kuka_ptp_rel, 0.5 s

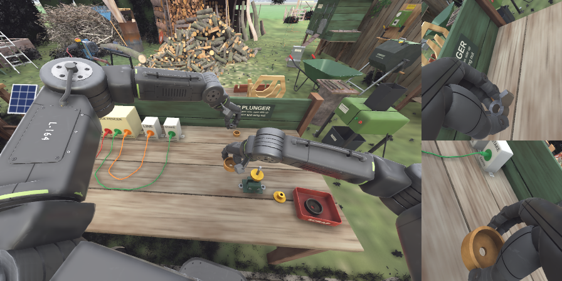R joints 80 31 -85 119 57 -66 45, 448 25 150, 0 0 -100, 68 73 1, 49, tips 13 9 104, 20 70 105, 6 70 105, -8 35 47, -18 35 43. L joints 110 31 -113 92 93 -43 23, 590 52 212, 0 0 -100, -77 64 0, 14, tips 13 -24 105, 20 -51 106, 5 -51 105, -9 -36 47, -18 -35 43. Torso joints 717. Base. Camera 134 21 571, 69 18 -70, 25 -97 0

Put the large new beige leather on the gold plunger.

R: PTP_REL {A1 0.09, A2 14.29, A3 2.95, A4 3.69, A5 7.29, A6 3.25, A7 -9.94}
R: GRIP(34.4)
L: PTP_REL {A1 -0.06, A2 0.02, A3 0.02, A4 -0.09, A5 0.07, A6 0.01, A7 -0.14}
L: GRIP(0.0)
